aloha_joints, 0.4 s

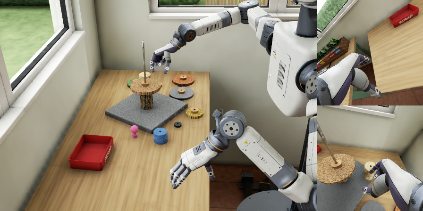R joints 98 94 -109 106 76 -35 56, 518 -468 151, 21 41 -89, 89 -45 0, 30, tips 15 16 124, 15 78 125, 7 43 74, -10 40 66, -21 39 59. L joints 19 46 -3 126 42 -96 27, 492 320 162, 0 0 -100, -100 0 0, 96, tips 15 12 123, 21 -106 124, 4 -106 125, -13 -107 122, -28 -104 102. Torso joints 606. Base. Camera 658 1204 958, -7 -86 -51, -99 10 -3
[0.326, 0.800, -0.057, 2.193, 0.727, -1.670, 0.469, 1.00, 0.015, 0.012, 0.123, 0.021, -0.106, 0.124, 0.004, -0.106, 0.125, -0.013, -0.107, 0.122, -0.028, -0.104, 0.102, 1.705, 1.633, -1.909, 1.857, 1.319, -0.608, 0.978, 0.31, 0.015, 0.016, 0.124, 0.015, 0.078, 0.125, 0.007, 0.043, 0.074, -0.010, 0.040, 0.066, -0.021, 0.039, 0.059, 0.606, 0.000, 0.000, 0.000]

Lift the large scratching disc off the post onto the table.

[0.325, 0.800, -0.056, 2.192, 0.728, -1.669, 0.468, 1.00, 0.015, 0.012, 0.123, 0.021, -0.106, 0.124, 0.004, -0.106, 0.125, -0.013, -0.107, 0.122, -0.028, -0.104, 0.102, 1.700, 1.393, -1.847, 1.753, 1.492, -0.634, 0.826, 0.32, 0.015, 0.016, 0.124, 0.015, 0.078, 0.125, 0.007, 0.043, 0.074, -0.010, 0.040, 0.066, -0.021, 0.039, 0.059, 0.606, 0.000, 0.000, 0.000]
